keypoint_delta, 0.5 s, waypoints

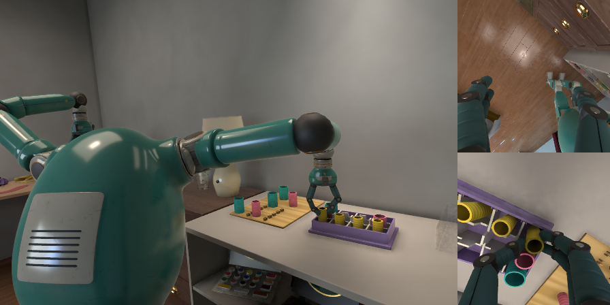R 298 326 883, -3 100 0, -98 -3 19, 19, tips 0 -19 145, 12 17 146, -12 17 146. L -641 104 1173, 0 100 0, 99 0 -17, 126, tips 0 75 145, 12 -74 147, -12 -74 147. Base. Camera 404, -1 12 99, 100 7 0

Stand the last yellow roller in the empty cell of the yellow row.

R500512500504501500496501501t500498500i500502500m500502500 L500500500 B500500500
